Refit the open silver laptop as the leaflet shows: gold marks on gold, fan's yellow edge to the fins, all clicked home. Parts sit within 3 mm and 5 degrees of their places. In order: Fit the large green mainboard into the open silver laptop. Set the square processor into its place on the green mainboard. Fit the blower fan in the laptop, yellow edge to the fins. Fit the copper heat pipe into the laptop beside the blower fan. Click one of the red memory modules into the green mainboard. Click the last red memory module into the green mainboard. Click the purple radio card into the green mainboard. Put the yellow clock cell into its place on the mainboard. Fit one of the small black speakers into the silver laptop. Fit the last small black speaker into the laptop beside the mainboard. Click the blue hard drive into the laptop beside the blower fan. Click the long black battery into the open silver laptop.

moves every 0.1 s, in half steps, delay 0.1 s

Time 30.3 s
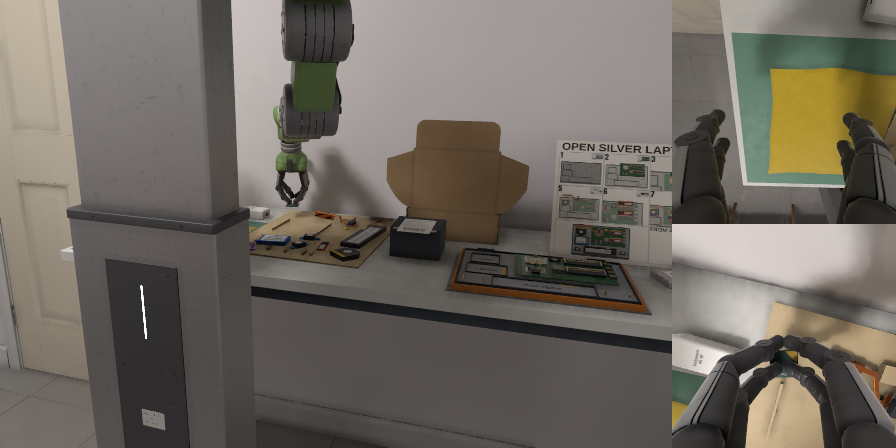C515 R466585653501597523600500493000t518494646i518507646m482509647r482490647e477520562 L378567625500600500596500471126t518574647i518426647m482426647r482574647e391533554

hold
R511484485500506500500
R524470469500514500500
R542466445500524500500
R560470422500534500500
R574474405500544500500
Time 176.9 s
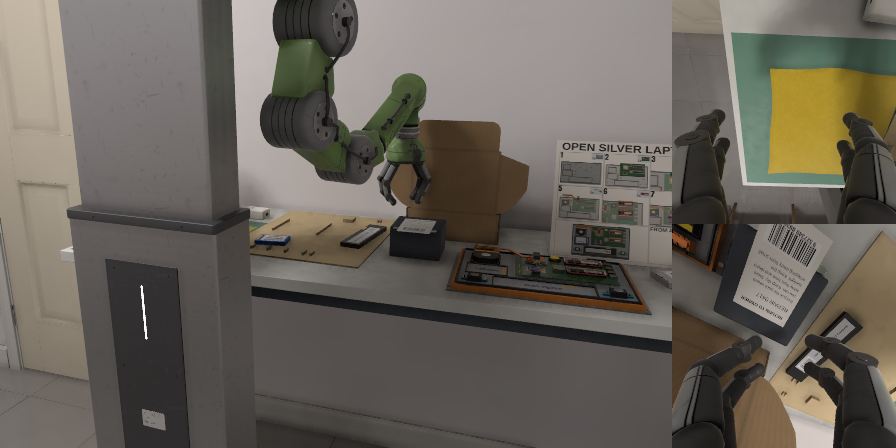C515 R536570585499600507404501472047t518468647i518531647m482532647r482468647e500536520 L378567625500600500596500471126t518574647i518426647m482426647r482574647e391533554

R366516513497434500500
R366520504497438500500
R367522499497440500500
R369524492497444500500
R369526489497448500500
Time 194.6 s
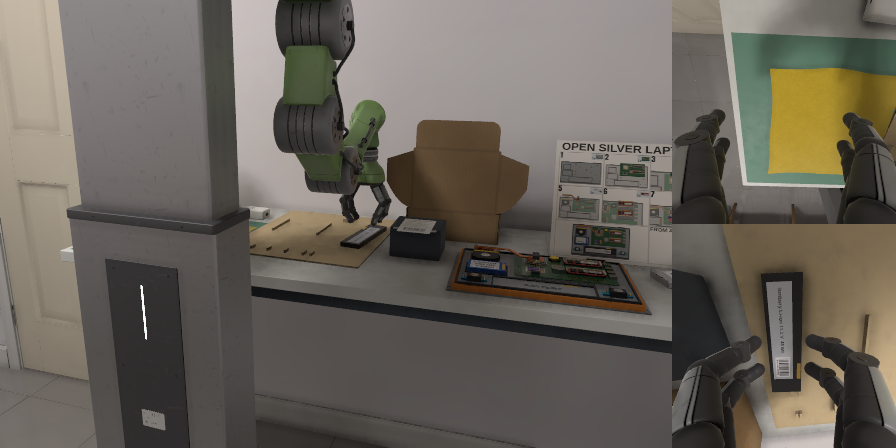C515 R516586595500600499411500545048t518468646i518532646m482532647r482468646e495543524 L378567625500600500596500471126t518574647i518426647m482426647r482574647e391533554

hold
hold
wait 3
R499514498501498502500t500502500i500498500m500497500r500502500
R500530500t500506499i500490498m500490498r500510498
R500534500500498500500t500501500i500498500m500498500r500502500
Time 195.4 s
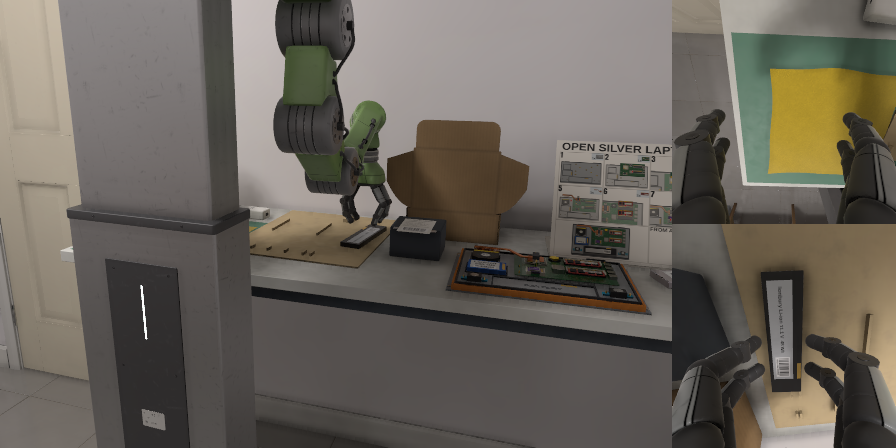C515 R516587595500600500411500545048t518468646i518532646m482532647r482468646e495543524 L378567625500600500596500471126t518574647i518426647m482426647r482574647e391533554

R500528500t500508499i500489498m500489498r500511498
R499520498t500499501i500503501m500503501r500496501
R500512497
R500506497m500506501
Ri500505501m500506501r500495501
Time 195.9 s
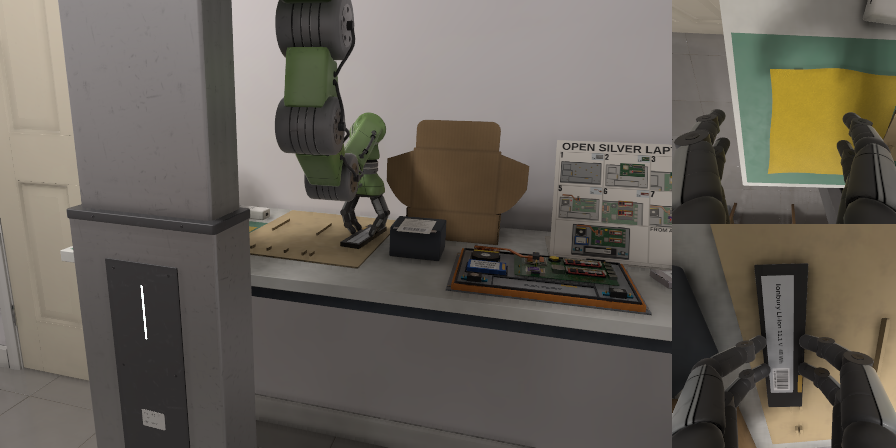C515 R516594596500600500410500544038t518472646i518526646m482525646r482474646e495546523 L378567625500600500596500471126t518574647i518426647m482426647r482574647e391533554

Ri500505501m500506501
Ri500506502m500506502r500499501
Rt500503500i500500501m500500501r500503500
R499504496t500505500i500497501m500497501r500505500
Rt500505500i500497501r500506500
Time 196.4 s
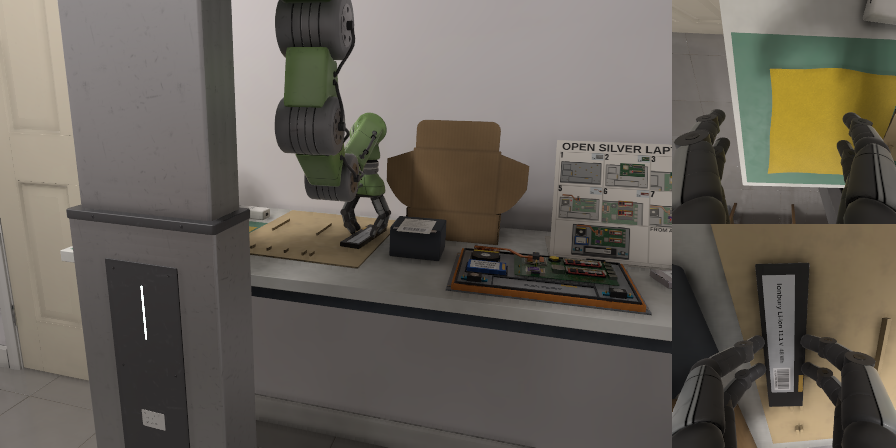C515 R517594596499600500410499544039t518471647i518527646m482530647r482470647e495546523 L378567625500600500596500471126t518574647i518426647m482426647r482574647e391533554

Rt500505500i500497501m500494500r500505500
Rt500505500i500496501m500498500r500501500
Rt500501500m500499500
Ri500495500
Ri500495500
Ri500495500
Ri500495500
Ri500495500
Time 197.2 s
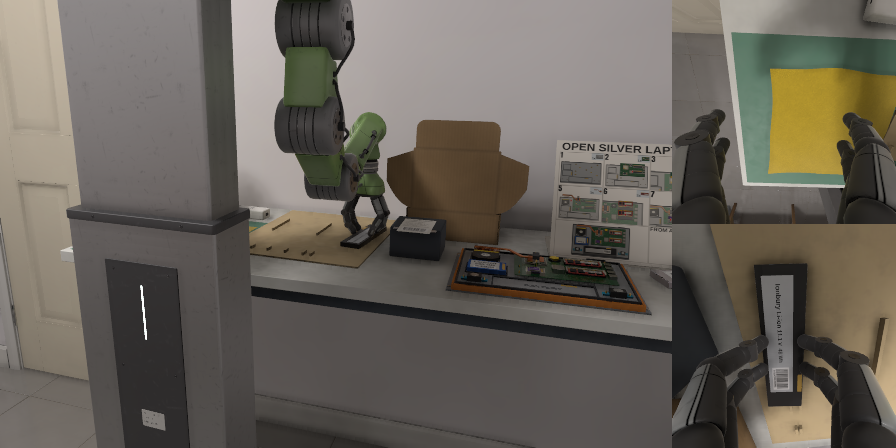C515 R516593596499600500410499544031t518476647i518522647m482526647r482473647e495546523 L378568625500600500596500471126t518574647i518426647m482426647r482574647e391533554

Ri500495500
Ri500495500
hold
Ri500496500
Ri500496500
Ri500496500
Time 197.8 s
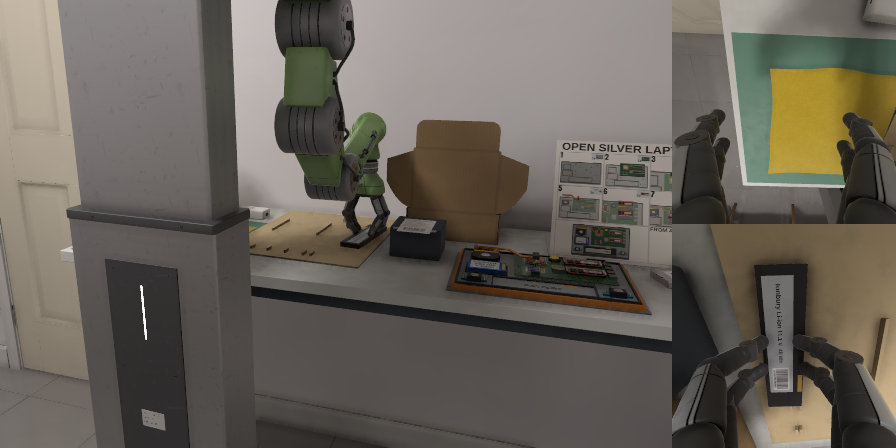C515 R516593596499600500410499544025t518476647i518517646m482526647r482473647e495546523 L378567625500600500596500471126t518574647i518426647m482426647r482574647e391533554

Ri500496500
R500504497i500496501
hold
Ri500496501
Ri500496500
Ri500495500
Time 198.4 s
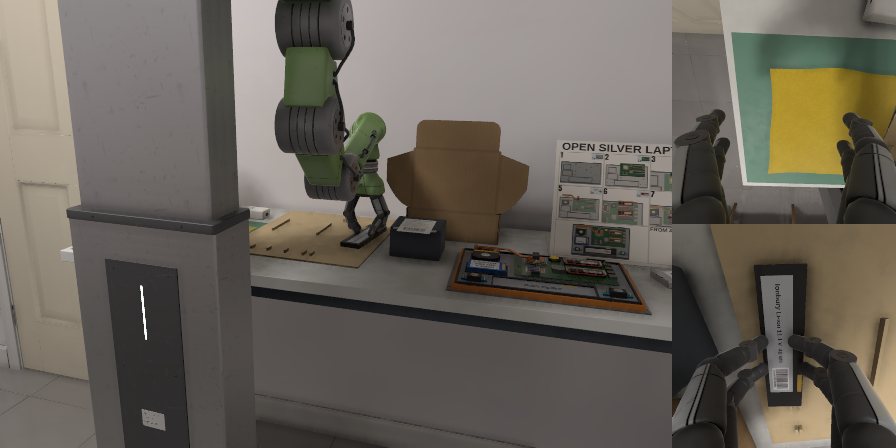C515 R516593596499600500410499544021t518475647i518512646m482526647r482472647e495546523 L378567625500600500596500471126t518574647i518426647m482426647r482574647e391533554

Ri500495500
hold
Rt500502499i500498500m500498499
Rt500508498i500493497m500489497r500511497
Rt500515495i500485492m500479493r500521494
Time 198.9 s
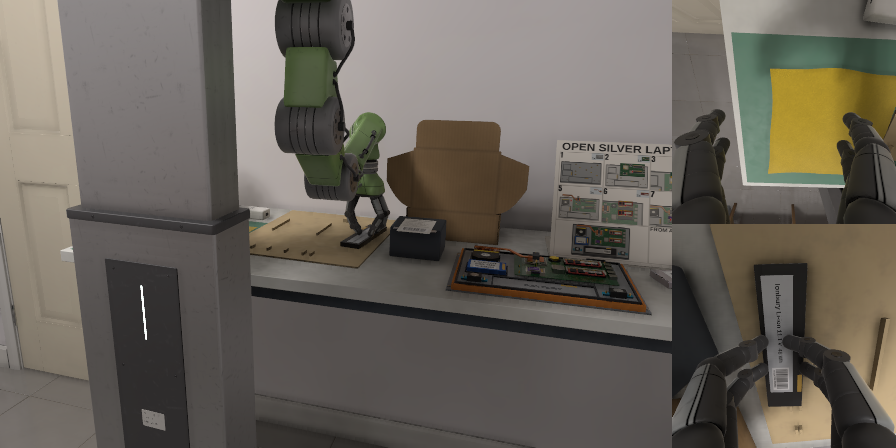C515 R516593596500600500410500544015t518475647i518506646m482526647r482473647e495546523 L378567625500600500596500471126t518574647i518426647m482426647r482574647e391533554

Rt500520493i500480488m500472489r500527490
R499500496
R497496497i500493496
R499488498
R499480498t500515494i500497499
